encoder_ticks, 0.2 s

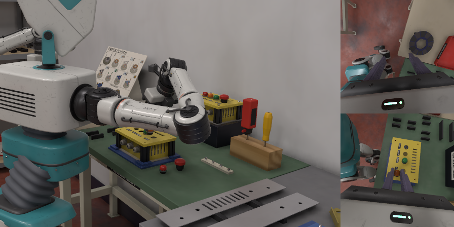R joints 93 95 -68 137 -59 80 -23, 300 -244 136, 17 46 -87, 93 -36 -1, 21. L joints 110 71 -76 125 115 -113 -28, 316 300 168, 0 0 -100, 100 4 0, 84. Torso joints 284. Base. Camera -908 -1059 598, 82 50 -27, 53 -85 3
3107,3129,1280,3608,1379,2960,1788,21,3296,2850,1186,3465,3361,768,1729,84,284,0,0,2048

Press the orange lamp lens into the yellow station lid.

3144,2991,1238,3585,1320,2930,1898,0,3292,2855,1184,3470,3357,773,1727,84,288,0,0,2048
